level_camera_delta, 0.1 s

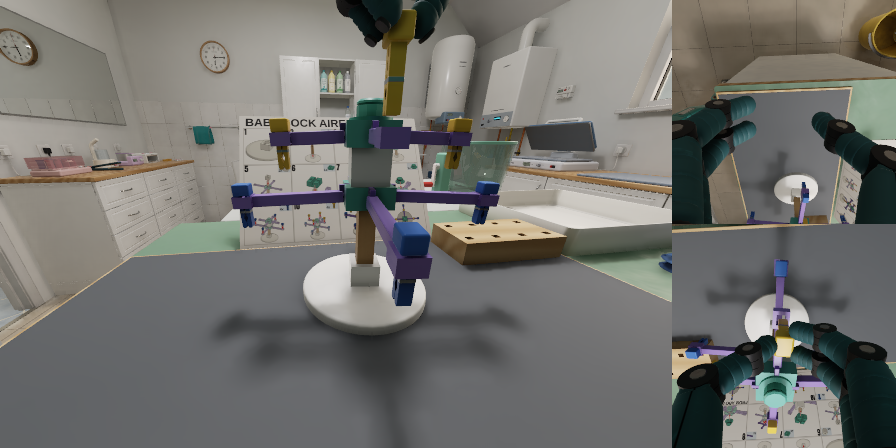R 39 -75 168, -3 100 4, -99 -3 -16, 9, tips 0 -14 145, 12 12 146, -12 12 146. L -420 -100 174, 0 100 0, -6 0 100, 46, tips 0 32 145, 12 -31 147, -12 -31 146. Base. Head -9 20. Camera 210, 0 34 94, 100 0 0

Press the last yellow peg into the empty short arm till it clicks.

R502503500500499500491t500515493i500488495m500486494 L500500500t500501500i500500500m500500500 B500500500
